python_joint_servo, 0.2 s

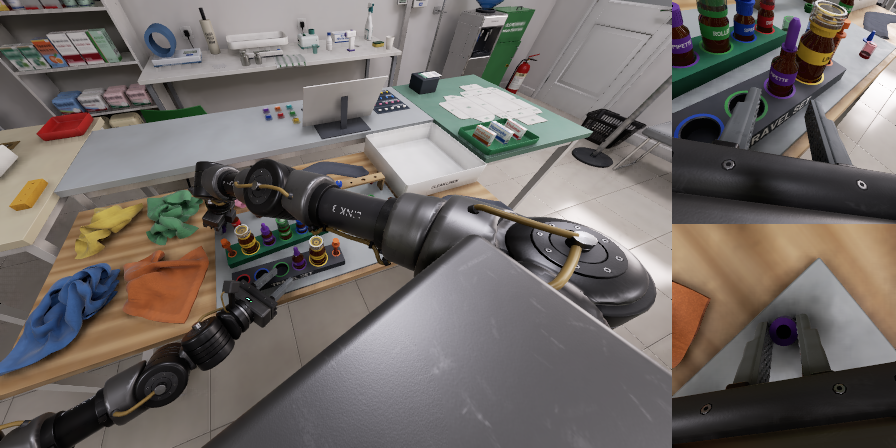R joints 81 -15 -137 20 -38 32 -72, 728 -4 27, 25 24 -94, 69 -72 0, 24. L joints 48 28 -98 115 10 -26 -133, 415 -80 77, 37 -88 -31, -92 -38 -1, 43. Torso joints 695. Base. Head -36 51. Camera 112 -44 635, 51 -37 -78, -59 -81 0
right.servo_j([1.409, -0.263, -2.390, 0.352, -0.655, 0.566, -1.250])
right.gripper.move(0.024)
left.servo_j([0.835, 0.481, -1.718, 2.012, 0.180, -0.457, -2.323])
left.gripper.move(0.043)
torso.move(0.695)
base.move(0.000, 0.000, 0.000)
head.move(-0.627, 0.890)

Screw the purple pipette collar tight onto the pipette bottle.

right.servo_j([1.472, -0.219, -2.290, 0.462, -0.720, 0.493, -1.287])
right.gripper.move(0.014)
left.servo_j([0.836, 0.439, -1.713, 1.962, 0.171, -0.450, -2.312])
